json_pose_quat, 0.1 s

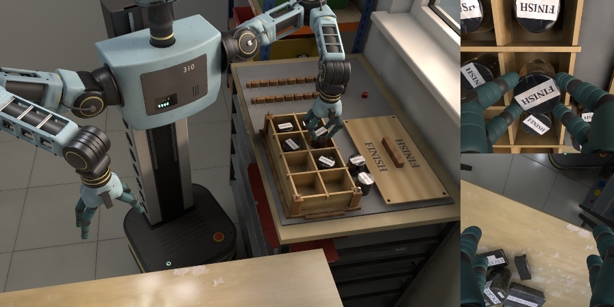R 363 -304 207, 0 0 -100, 0 100 0, 112, tips 19 -66 131, 19 66 131, -19 66 131, -19 -66 131. L 340 372 124, 0 0 -100, 39 92 0, 35, tips 19 25 130, 19 -26 131, -19 -24 131, -19 24 131. Base. Camera 956 -367 980, -58 38 -72, 53 85 2
{"right": {"position": [0.363, -0.304, 0.207], "rotation": [0.001, 0.000, -1.000, 0.000], "gripper": 0.112, "thumb": [0.019, -0.066, 0.131], "index": [0.019, 0.066, 0.131], "middle": [-0.019, 0.066, 0.131], "ring": [-0.019, -0.066, 0.131]}, "left": {"position": [0.340, 0.372, 0.124], "rotation": [0.001, -0.200, -0.980, 0.000], "gripper": 0.035, "thumb": [0.019, 0.025, 0.130], "index": [0.019, -0.026, 0.131], "middle": [-0.019, -0.024, 0.131], "ring": [-0.019, 0.024, 0.131]}, "base": [0.000, 0.000, 0.000]}

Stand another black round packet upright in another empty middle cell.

{"right": {"position": [0.364, -0.304, 0.206]}, "left": {"position": [0.339, 0.371, 0.090], "rotation": [-0.002, -0.200, -0.980, 0.001], "gripper": 0.020, "thumb": [0.019, 0.016, 0.128], "index": [0.019, -0.009, 0.126], "middle": [-0.019, -0.009, 0.126], "ring": [-0.019, 0.008, 0.126]}}
